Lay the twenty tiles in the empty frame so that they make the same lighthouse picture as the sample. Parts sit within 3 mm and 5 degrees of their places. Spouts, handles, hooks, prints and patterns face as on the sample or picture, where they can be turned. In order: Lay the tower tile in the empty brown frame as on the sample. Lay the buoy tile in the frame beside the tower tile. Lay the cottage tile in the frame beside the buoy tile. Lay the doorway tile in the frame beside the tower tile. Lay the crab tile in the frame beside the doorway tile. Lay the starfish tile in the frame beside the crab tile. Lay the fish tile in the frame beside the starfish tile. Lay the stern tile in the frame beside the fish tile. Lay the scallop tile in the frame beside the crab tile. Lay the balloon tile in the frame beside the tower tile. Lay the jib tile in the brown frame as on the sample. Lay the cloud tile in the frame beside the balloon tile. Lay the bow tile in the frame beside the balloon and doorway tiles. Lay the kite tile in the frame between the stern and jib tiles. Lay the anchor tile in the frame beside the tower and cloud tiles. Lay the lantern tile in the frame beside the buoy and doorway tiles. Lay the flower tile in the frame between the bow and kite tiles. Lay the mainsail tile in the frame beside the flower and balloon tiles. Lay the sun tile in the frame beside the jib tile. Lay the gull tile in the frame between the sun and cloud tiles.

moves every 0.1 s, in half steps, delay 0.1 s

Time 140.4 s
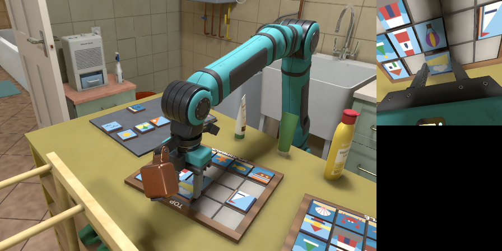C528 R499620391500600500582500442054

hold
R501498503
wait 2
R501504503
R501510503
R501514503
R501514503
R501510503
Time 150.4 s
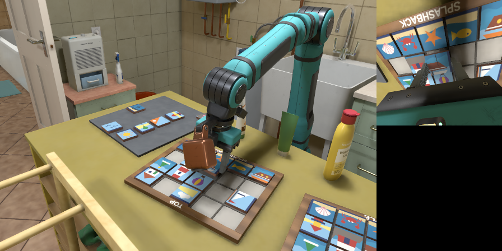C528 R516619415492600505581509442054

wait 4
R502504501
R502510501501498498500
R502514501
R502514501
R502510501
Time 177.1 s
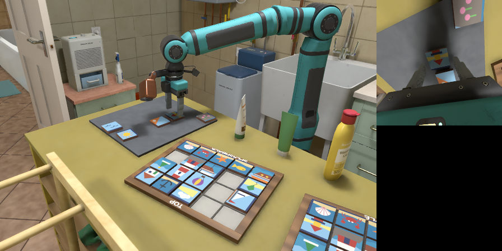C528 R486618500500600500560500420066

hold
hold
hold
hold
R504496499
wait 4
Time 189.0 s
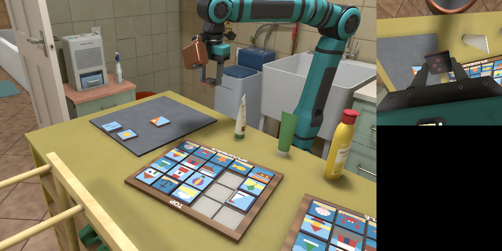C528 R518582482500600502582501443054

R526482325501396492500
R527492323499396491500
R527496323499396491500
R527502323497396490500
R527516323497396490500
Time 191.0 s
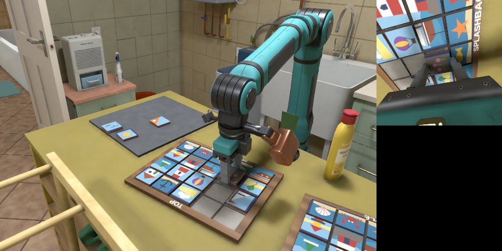C528 R529619406507600506557491581054

hold
hold
hold
R499496504
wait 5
R501504503
R503510503
R503514503
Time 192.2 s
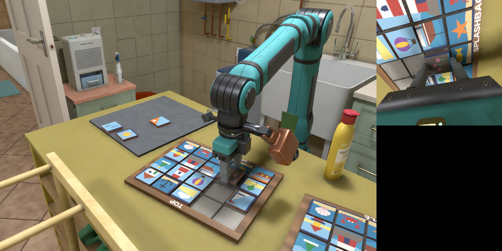C528 R529619407507600506557491581054

R501514503
R500510500
hold
R500502500
hold
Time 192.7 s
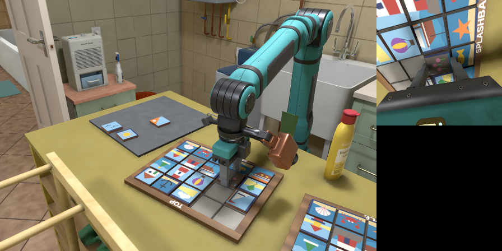C528 R529622407507600506557491581054

hold
R501498503500500500510
R499498502500500500509
hold
hold
hold
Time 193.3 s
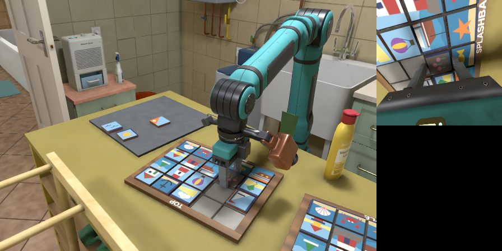C528 R529622407507600506557491581063

hold
hold
R502498501
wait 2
R501498503
R501496503
R501482503
R501468504
R494458511
R486458523500502500503
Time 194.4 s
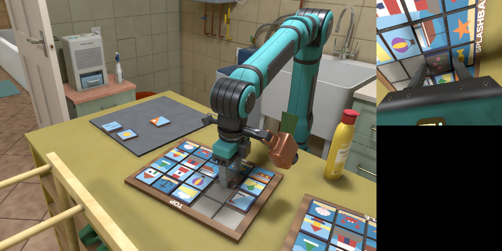C528 R529621407507600506557491581063

R469462546500504500500
R453468575499506502500
R433474604499510504500
R419478624499512504500
R410486638498512506500
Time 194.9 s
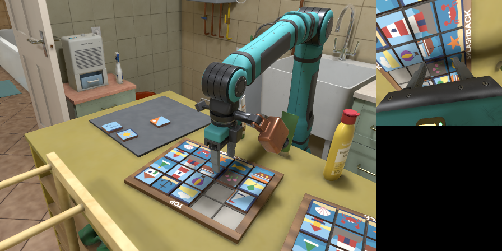C528 R521614417506600505560492580066

R404492644498512506500
R403494646498512506500
R402496648498512506500
R402500648499514504500
R402502648499514504500
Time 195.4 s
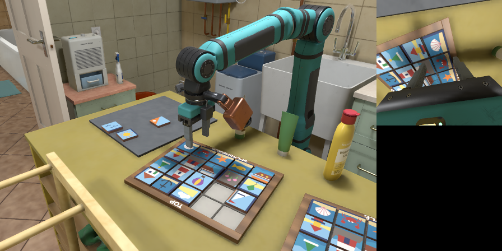C528 R503613444504600503566495575066

R404508649498514506500
R404512649498512506500
R405516647498512506500
R409518642499512504500
R416518626499512504500
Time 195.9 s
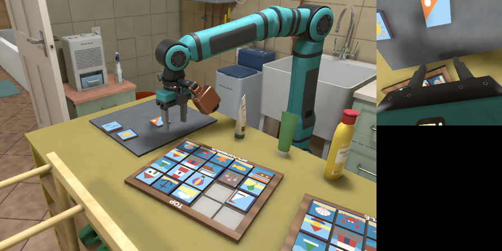C528 R485615471502600501572498569066

R432516606499510504500
R451514574
R471510547
R486506523
hold
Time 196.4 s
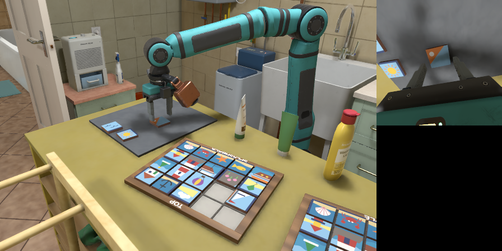C528 R474618488501600500576500565066

hold
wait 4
R504498499
R505496498
hold
hold
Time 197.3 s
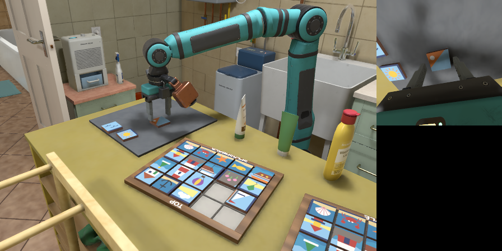C528 R473618489500600500576500565066

hold
R502498501
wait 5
R504508499
R504518499
R504524499
R502522501
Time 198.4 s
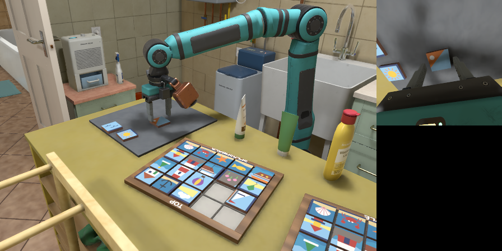C528 R474619489500600500576500565066

R502516501
R502510501
hold
hold
hold
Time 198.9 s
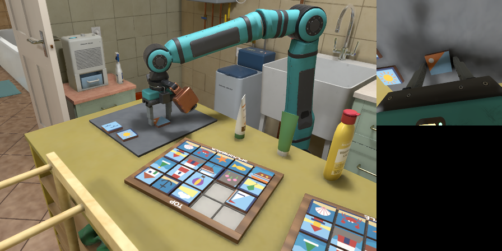C528 R474623489500600500576500565066

R503498499499502502480
hold
hold
R502498501500500500500
hold
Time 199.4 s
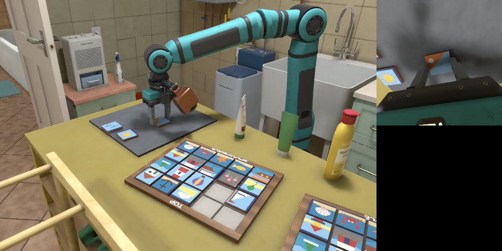C528 R474623488499600500576501564054

hold
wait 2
R503482499
R503466499
R507454492500506500500
R512452483500514500500
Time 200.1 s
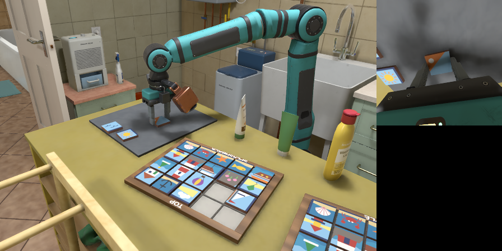C528 R474622488500600500576500565054

R521458463502534501500
R531464441502552501500
R544470416502572501500
R552476399503586499500
R558484387503596499500
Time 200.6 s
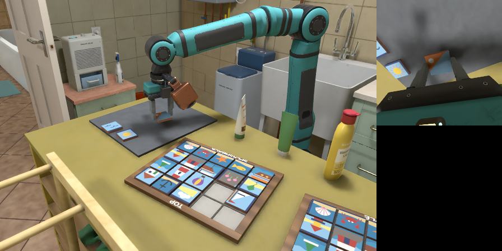C528 R477614481500600501589500546054

R559490383503602499500
R563496380502604501500
R563498380502606501500
R563498380502606501500
R563498380504606501500
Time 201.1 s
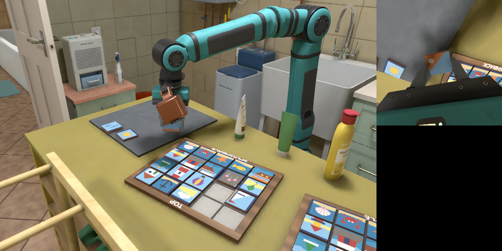C528 R488613460501600503599499483054

R562498382503606503500
R562496382503606503500
R562496382503606503500
R563498380506606502500
R561500379506606502500
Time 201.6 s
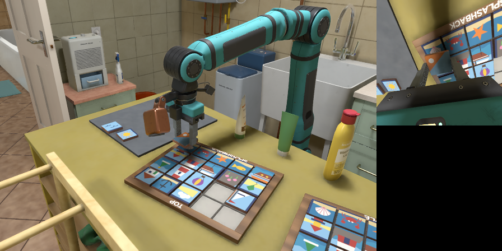C528 R499613437502600504565502424054

R561504379505606504500
R560508381505606504500
R562512382505604504500
R559516383507604504500
R558520387507600504500
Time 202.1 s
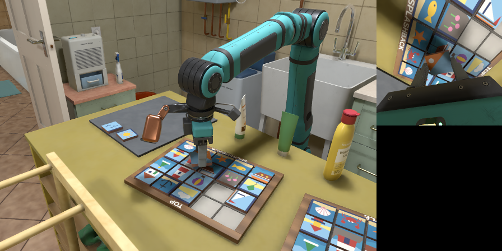C528 R510614415504600506502506400054

R552520399507590504500
R543518418505574504500
R530514443504552501500
R521510465502532501500
R510506482500518500500
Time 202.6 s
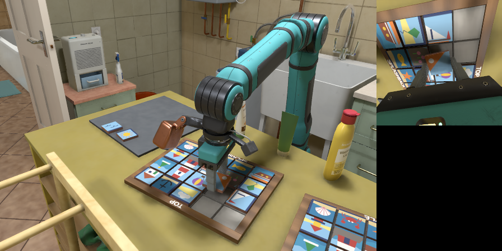C528 R519618396504600508449509415054

hold
R502498501
hold
hold
hold
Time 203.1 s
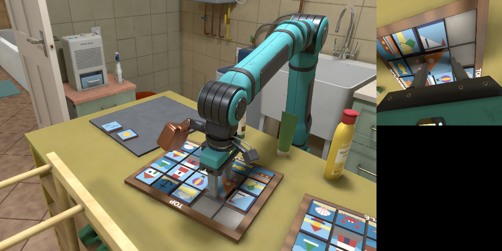C528 R520619394505600508442509419054

hold
R499498504
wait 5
R501502504
R500510506500498500500
R500514506
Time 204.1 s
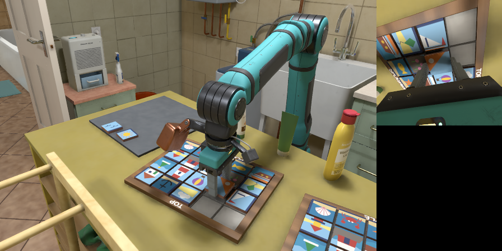C528 R520619394505600508442509419054

R501514504
R499510502
R500506500
hold
hold
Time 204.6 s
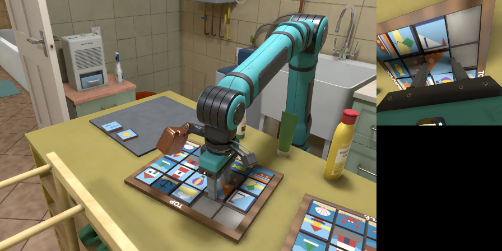C528 R520622394505600508443509418054

hold
R499498502500500500510
R499498502500500500509
hold
hold
R501498503
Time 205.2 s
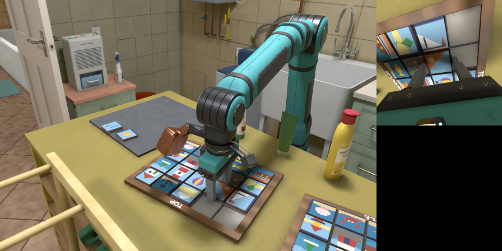C528 R520622394505600508443509418063

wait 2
R501482503
R499468504
R493458508498502499500
R483458519498502499503
R461462539497506501500
R438468563499508502500
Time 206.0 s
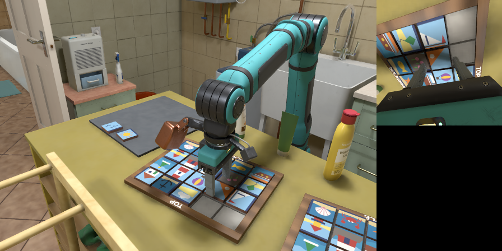C528 R519618395505600507443509419066

R411474588499512504500
R391480606499514504500
R379486617497514503500
R373490623497514503500
R372494625496516505500
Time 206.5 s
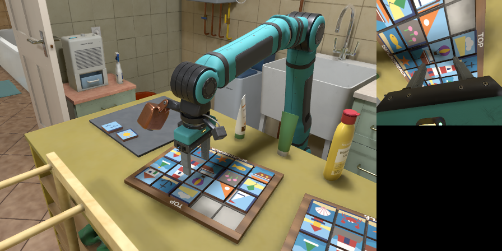C528 R501613412504600505436507423066

R370496625498516506500
R372500625498516506500
R370502625498516506500
R370508626497516503500
R370512625497516503500
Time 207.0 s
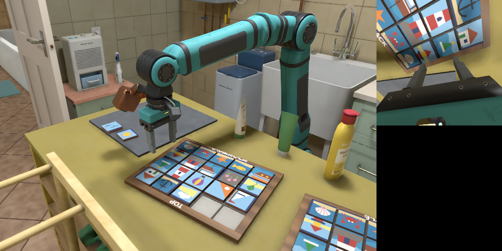C528 R479613433503600503429504429066

R373516623497516503500
R379516619498516506500
R393516607499514504500
R410518590499512504500
R436514563
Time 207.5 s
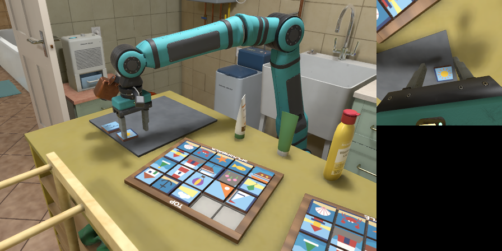C528 R456616455501600500422501437066

R461510539
hold
R495500509
hold
hold
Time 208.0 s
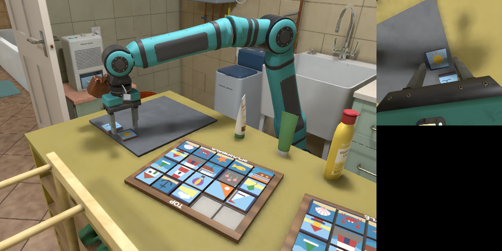C528 R447618464500600500420500440066

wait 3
R503498497
R505498498
hold
R505496498
hold
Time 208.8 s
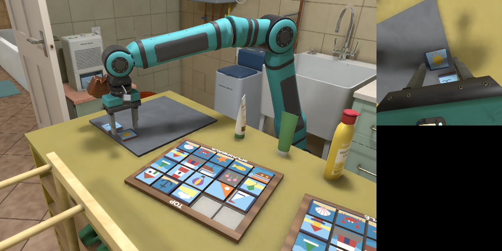C528 R447618464500600500420500439066

R503496499
hold
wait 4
R504508501
R504518501499502502500
R504524501
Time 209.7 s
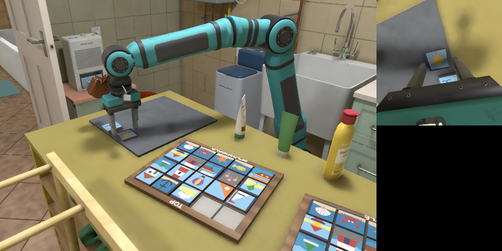C528 R447619463500600500420500440066

R504522499
R503516499
R503510499
hold
hold
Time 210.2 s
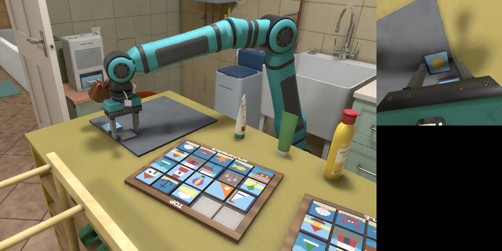C528 R447623463499600500420499440066

R504498501500500500480
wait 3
R503498499
hold
hold
R503498499500500500511
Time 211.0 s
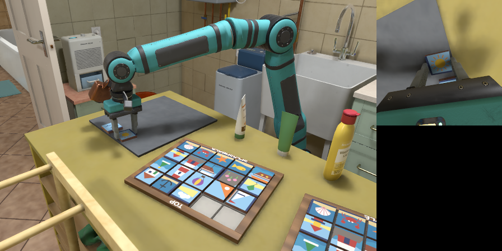C528 R447623463500600500420500440054

hold
hold
R502496501
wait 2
R502492501
R502484501
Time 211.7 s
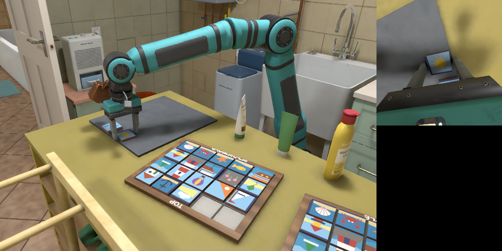C528 R447623463500600500420500440065

R504476501
R504472499
R504474499
R503478499
R502484501
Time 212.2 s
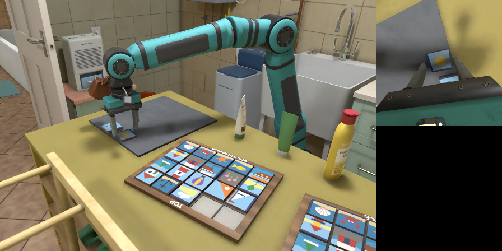C528 R447619463500600500420500440065

hold
hold
R503496499
R503496499
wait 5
R502508501
R502518501
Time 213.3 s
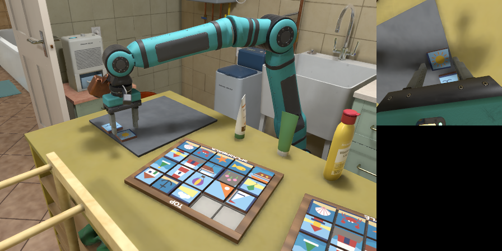C528 R447618463500600500420500440065

R502524501
R502524501
R503516499
R504510499
hold
